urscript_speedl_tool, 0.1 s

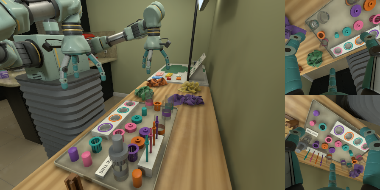R -229 133 482, 0 100 1, 35 0 94, 136, tips 0 -76 147, 66 38 147, -66 38 147. L 53 137 675, 0 100 0, -37 0 -93, 136, tips 0 76 147, 65 -38 147, -65 -38 147. Base. Camera 431, -1 39 92, 100 2 0

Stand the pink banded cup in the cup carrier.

speedl(in_tool([-0.184, 0.078, 0.051, -0.01, 0.00, -0.40]), a=5) # right
rq_move(42) # right
set_thumb([0.000, 0.028, -0.007]) # right
set_index([-0.028, -0.012, -0.007]) # right
set_middle([0.028, -0.012, -0.007]) # right
speedl(in_tool([-0.058, -0.099, 0.154, 0.00, 0.00, 0.00]), a=5) # left
rq_move(43) # left
set_thumb([0.000, -0.015, 0.002]) # left
set_index([-0.037, 0.023, 0.005]) # left
set_middle([0.037, 0.022, 0.005]) # left
set_base([0.000, 0.000, 0.00])
